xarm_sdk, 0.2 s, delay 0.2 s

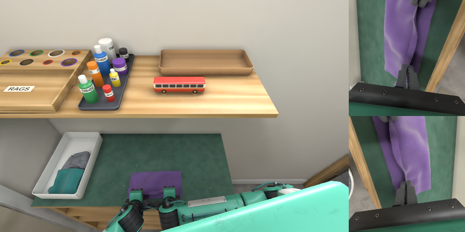R 385 -59 865, 63 -12 -77, 75 -16 64, 3. L 405 73 868, 63 -12 -77, -75 16 -64, 4. Base. Camera 129 -19 1690, 64 -16 -75, -24 -97 0
right.set_servo_cartesian([384.5, -59.4, 865.1, 140.3, -0.5, 78.4])
right.set_gripper_position(22)
left.set_servo_cartesian([405.0, 73.1, 868.0, -140.4, 0.5, -101.7])
left.set_gripper_position(34)
base.move(0.0, 0.0, 0.0)

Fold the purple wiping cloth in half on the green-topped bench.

right.set_servo_cartesian([384.1, -58.8, 865.1, 140.1, -0.5, 78.4])
right.set_gripper_position(192)
left.set_servo_cartesian([404.8, 73.5, 867.1, -140.0, 0.5, -101.7])
left.set_gripper_position(190)
